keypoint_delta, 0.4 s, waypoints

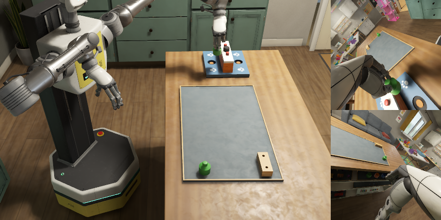R -248 857 1126, 0 100 0, 78 0 -63, 104, tips 9 -10 133, 25 112 135, 7 113 135, -11 113 131. L 253 886 1605, 12 99 7, 8 -8 99, 11, tips 16 -36 134, 26 -64 136, 7 -62 135, -11 -46 60. Base. Camera 1052, -1 63 77, 100 2 0

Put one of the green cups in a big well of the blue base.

R500500500500500498501500500t500500500i500500500r500500500 L476561559509498491507498513t500487496i498509497m500505498r500501501 B500501500
